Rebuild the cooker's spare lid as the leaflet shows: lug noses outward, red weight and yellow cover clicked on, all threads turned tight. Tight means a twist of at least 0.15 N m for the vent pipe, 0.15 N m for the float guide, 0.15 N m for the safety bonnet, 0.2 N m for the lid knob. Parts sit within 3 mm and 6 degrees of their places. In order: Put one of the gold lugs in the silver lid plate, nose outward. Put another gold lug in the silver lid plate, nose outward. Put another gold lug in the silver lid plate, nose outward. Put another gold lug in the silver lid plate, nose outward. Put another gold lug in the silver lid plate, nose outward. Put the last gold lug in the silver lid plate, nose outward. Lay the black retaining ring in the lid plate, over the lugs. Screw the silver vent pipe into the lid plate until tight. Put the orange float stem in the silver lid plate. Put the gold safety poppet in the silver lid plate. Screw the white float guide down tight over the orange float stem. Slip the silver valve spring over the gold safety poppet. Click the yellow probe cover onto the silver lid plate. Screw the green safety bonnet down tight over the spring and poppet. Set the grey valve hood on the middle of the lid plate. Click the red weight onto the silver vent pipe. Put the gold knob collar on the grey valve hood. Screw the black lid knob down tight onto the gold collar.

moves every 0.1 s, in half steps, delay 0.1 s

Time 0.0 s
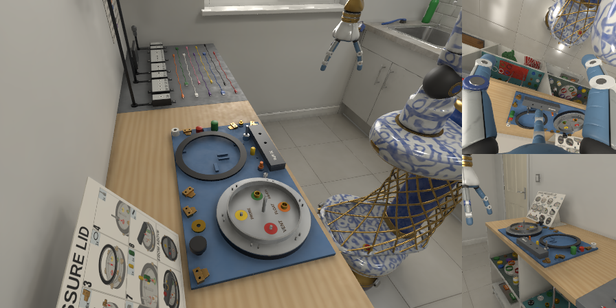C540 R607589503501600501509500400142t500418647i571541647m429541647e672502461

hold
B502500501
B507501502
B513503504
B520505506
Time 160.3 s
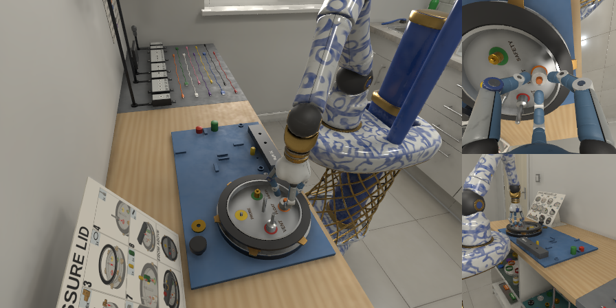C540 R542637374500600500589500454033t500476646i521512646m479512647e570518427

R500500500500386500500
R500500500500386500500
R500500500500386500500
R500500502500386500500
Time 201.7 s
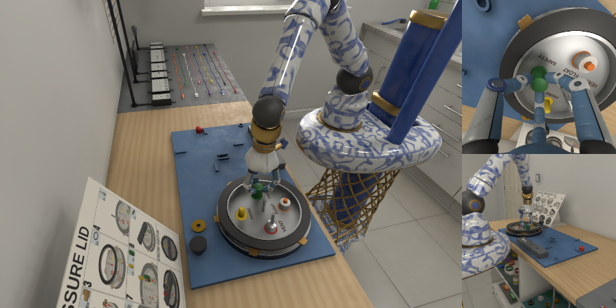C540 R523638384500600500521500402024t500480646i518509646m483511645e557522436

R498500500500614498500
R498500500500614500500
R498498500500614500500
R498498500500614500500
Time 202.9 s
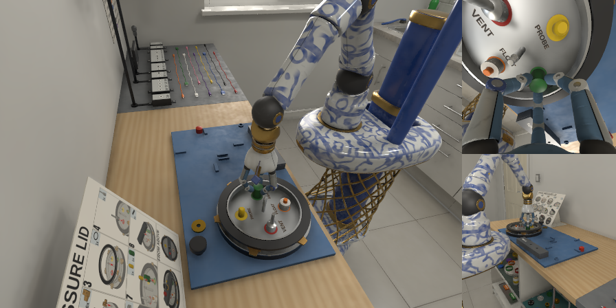C540 R523638384500600500429500570024t500479646i516510646m481509645e571520421

R500500500500614500500
R500500500500614500500i488492493
R500500500500614500500
R500500500500614498500
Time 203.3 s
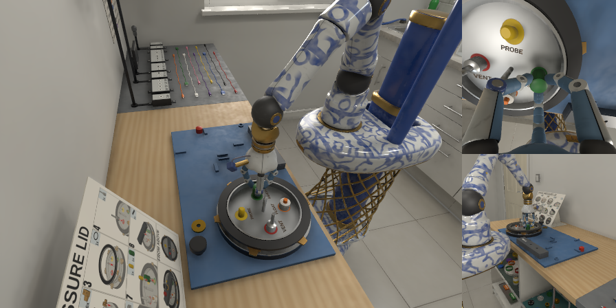C540 R523638384500600500517500599024t500480646i516510646m481510646e576521416

R500500500500612498500
R500500500502600498500e534518458
R500500500502588500500e548532440
R500502500500572500500e558548427
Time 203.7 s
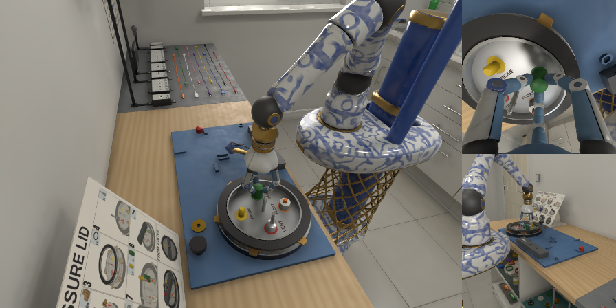C540 R523638385501600500583500556024t500480646i516510646m482511646e582524409

R498500498500540500500
hold
R498500500
hold
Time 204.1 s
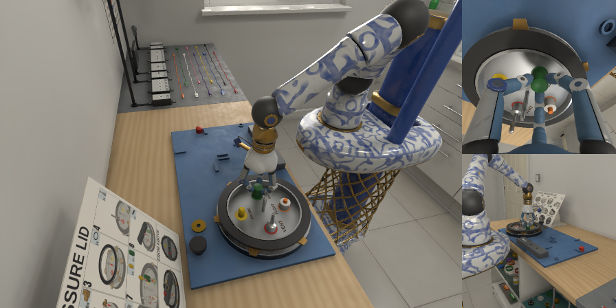C540 R523638384500600500597500524024t500481645i517510646m483511646e589530399

Rt500506497i490494496m508493496e505504495
Rt500502499i498499499m502498499
R498496500t500499500i501500500m499500500e507506493
R498486500500500500500t500499500i501501500m499501500e511504494
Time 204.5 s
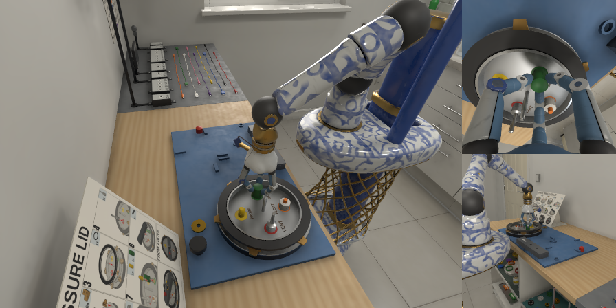C540 R523638384500600500597500525025t500480646i518510646m482512646e590531399

R500480500500486500500t500498500i501500500m498500500e510496502
R502482502500442500500t500498500i500500499e497482516
R502488502500402500500t500498500i501500499m499500500e487474528
R502492500500388500500t500497500i502501500m499500500
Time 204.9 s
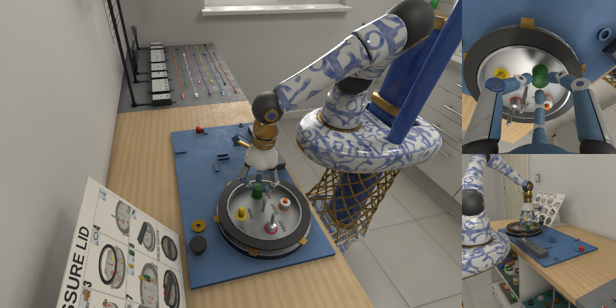C540 R523635384500600500591500542029t500478646i520512647m480513646e592530399

R502496500500386500500m499500500
R500498500500386502500t500498501e471476535
R500500500500386502500m499500500
R500498500500386500500
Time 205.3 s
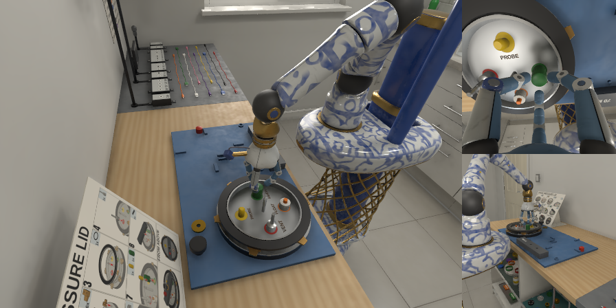C540 R523634384500600500529500596033t500476646i522512646m479512646e587524406

R500498500500386500500
R500500500500386500500
R500500500498386500500t500499500
R500498500498386500500
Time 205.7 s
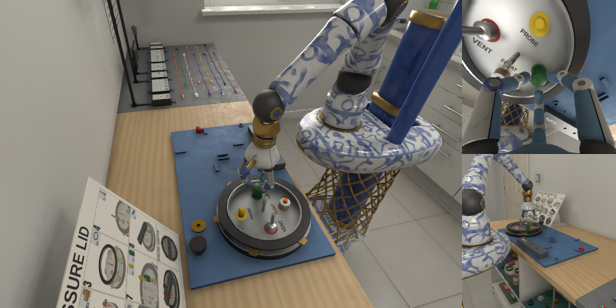C540 R523634384500600501447499585034t500475647i522512647m479512646e581521413

R500498502500386502500
R500500502500386502500
R500500500500386500500
R500498500500386500500
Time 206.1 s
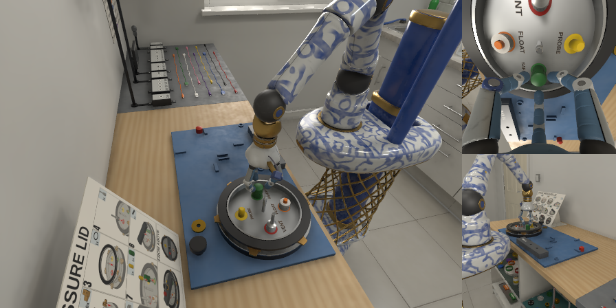C540 R523634384500600500401500515034t500474647i522512647m479512646e577519418

R500498500500386500500
R500500500500386500500
R500500500500386500500
R500500500500386500500e485500517
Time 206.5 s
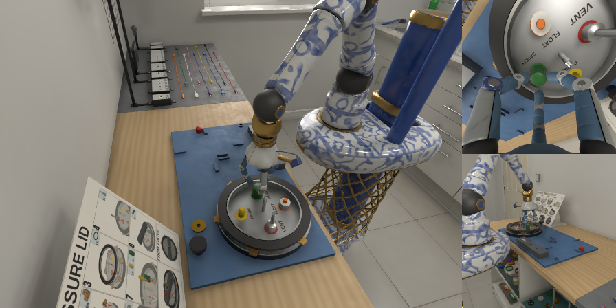C540 R523634384500600500424500435034t500474647i522512647m479512646e572518423

R500500500500386500500
R500500500500388500500
R500498502500388500500
R500498500500386500500
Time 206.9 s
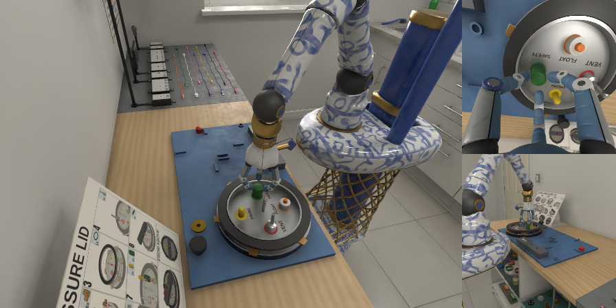C540 R523634384500600500498500400034t500474647i522512647m479512646e568518428

R500500500500386502500
R500500500500386502500
R502500500500386500500
R500500500500386500500
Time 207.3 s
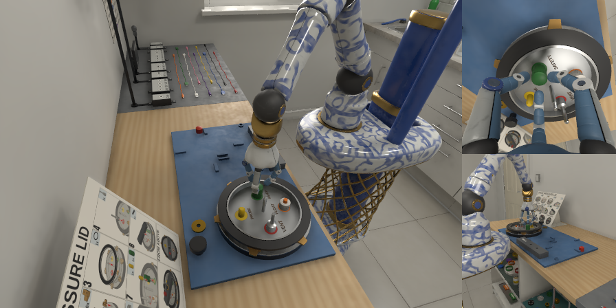C540 R523634384500600500567500426034t500474647i522512647m479512646e563519433

R500500502500386500500
R500500502500386500500
R500500500500386500500
R500500500500386500500e480506519
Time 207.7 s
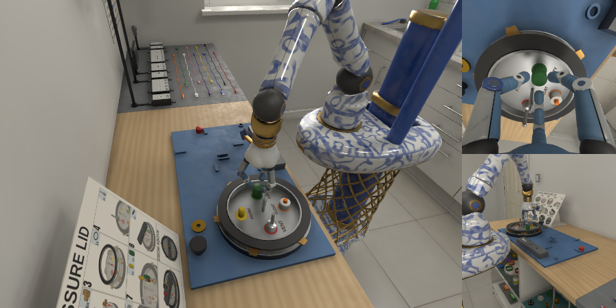C540 R523634384500600500599500513034t500474647i522512647m479512646e558521438

R500500500500390500500
R502502500498404500500e468518533
R502502500498414500500e447534553
R500504502500434500500e434550559
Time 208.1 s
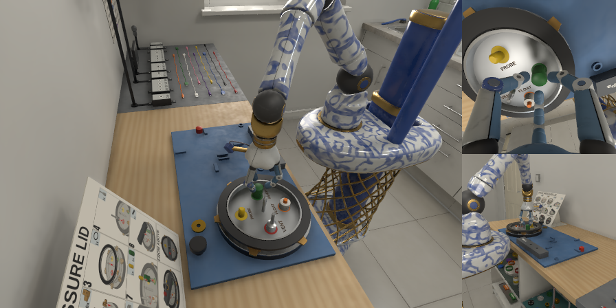C540 R524634384500600500560499580034t500474647i522512647m479512646e553523443

R498510502500466500500e450544540
R498518500e472528517
R502518498e485518505
R502512500e489512504
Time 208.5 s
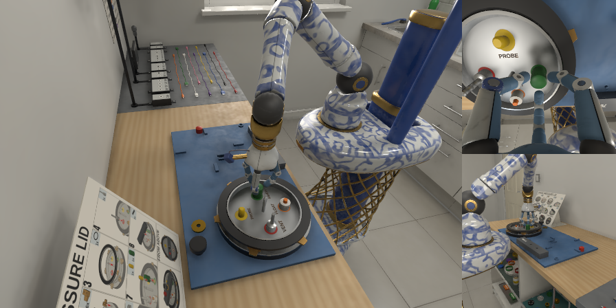C540 R523636384500600500532500595034t500474647i522512647m479512646e542532451

R500506500
hold
R500500500
hold
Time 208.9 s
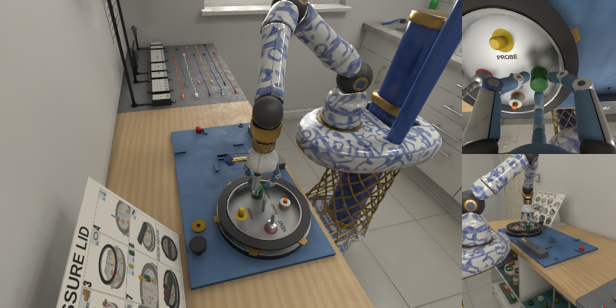C540 R523638384501600500533500594034t500474647i522512647m479512646e541533451

Rt500505500i496498500m503498500
hold
Rt500505500i496498500m503498500
Rt500505500i496497500m504498500
Rt500502499i497498499m502499499
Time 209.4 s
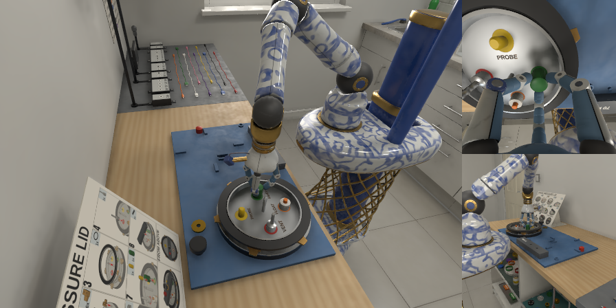C540 R523638384500600500533500594028t500478647i519511647m480511646e541533451

Rt500506497i492495496m508496496
Rt500511494i486492492m513492493
Rt500512495i485492492m515491493
R500498500500522500500m514492493
R500498500500566500500
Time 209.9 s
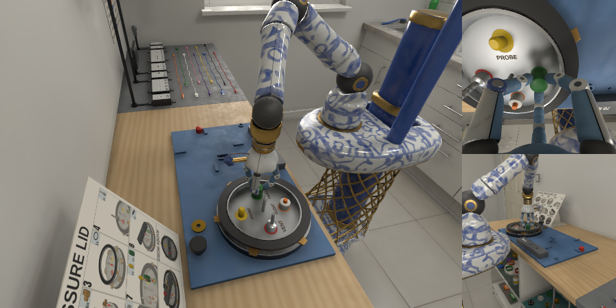C540 R523638384501600500535500594024t500480646i517510646m482510646e541533451

R500498500500600500500t500511495
R500498500500612500500
R500498500500614500500
R500498500500614500500
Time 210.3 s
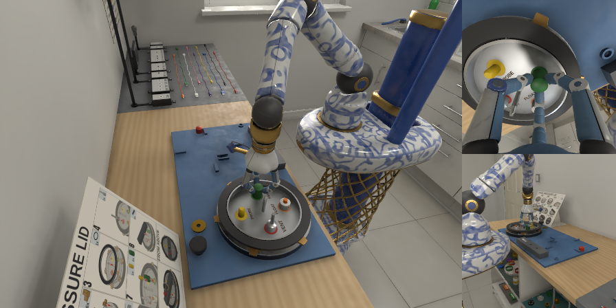C540 R523639384501600500583500556024t500481646i517510646m482511646e545529447

R500498500500614500500
R500496500500614500500
R500496500500614500500
R500498500500614500500
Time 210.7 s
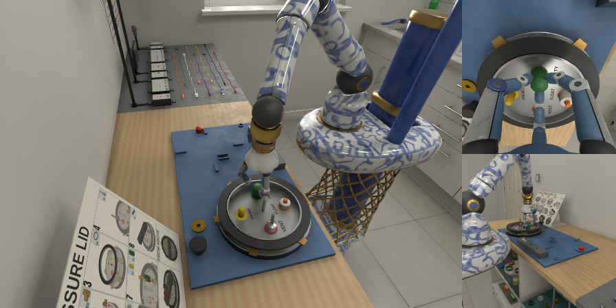C540 R523639384500600500593500464024t500481646i518510646m483511646e551525442

R500498498500614498500i484493492m512490493
R500498498500614498500
R500496500500614500500
R498496500500614500500
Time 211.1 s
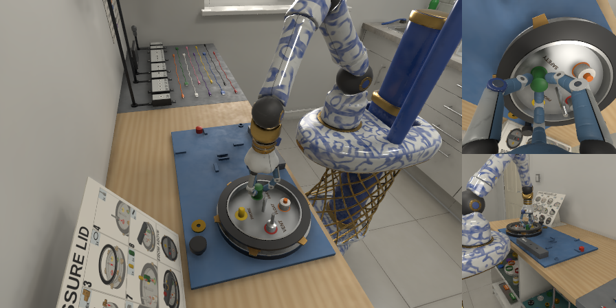C540 R524639384500600500534500406024t500480646i518510646m482510646e556522436

R498498500500614500500
R498496500500614500500
R498496500500614498500
R498498500500614498500
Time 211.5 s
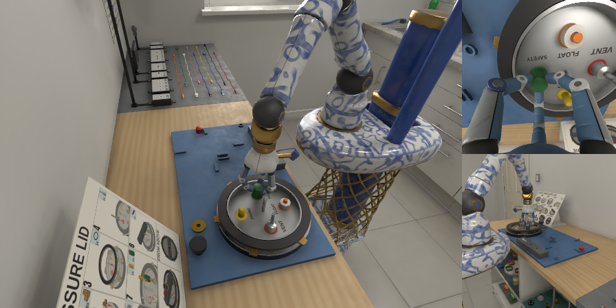C540 R524639384500600500461500408024t500480646i518510646m482510646e562521431

R498498500500614500500
R500496500500614500500
R500496500500614500500i485495493m513493494
R500498500500614500500
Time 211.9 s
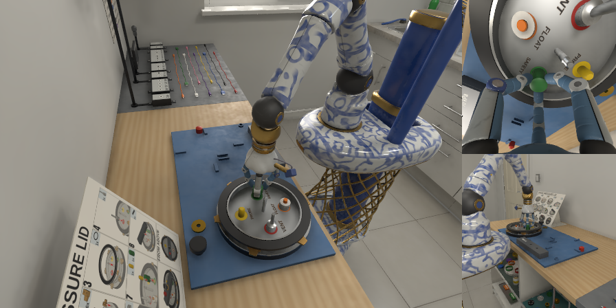C540 R524639384500600500405500469024t500480646i517509646m482509646e566520426

R500498500500614500500
R498498500500614500500
R500498500500614500500
R500498500500614500500
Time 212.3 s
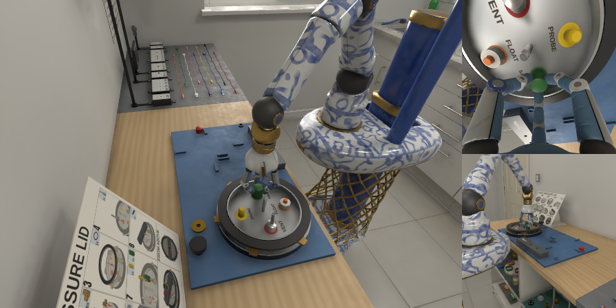C540 R523639384500600500420500560024t500480646i516510646m482510646e571520421

R500498500500614498500i487492493m514492493
R500498500500614498500
R500498500500614500500
R500498500502614500500
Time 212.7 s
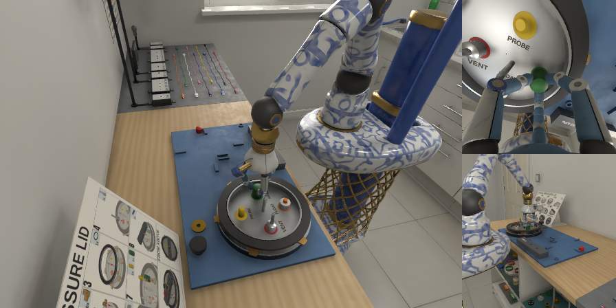C540 R523639384501600500482500598024t500480646i517510646m482510646e576521416

R500498500502614500500
R500498500500614500500
R500498500500608500500
R500498500500594498500e531520463
